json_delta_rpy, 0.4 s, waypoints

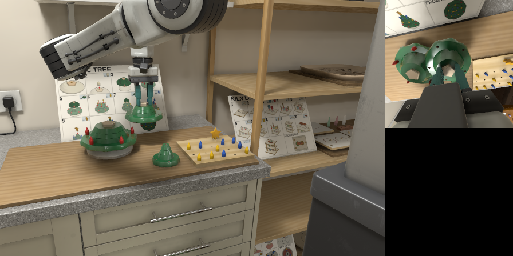R 827 -120 172, 0 0 -100, -17 -98 0, 30. Base. Camera -157 291 450, 80 -50 -34, -52 -85 2

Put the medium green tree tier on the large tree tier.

{"arm": {"position": {"x": -2.5, "y": 92.0, "z": 23.1}, "rotation": {"roll": 0.2, "pitch": 0.1, "yaw": 3.3}, "grip": 0.00}, "base": {"forward": 0.2, "left": 0.1, "turn_left": 0.0}}
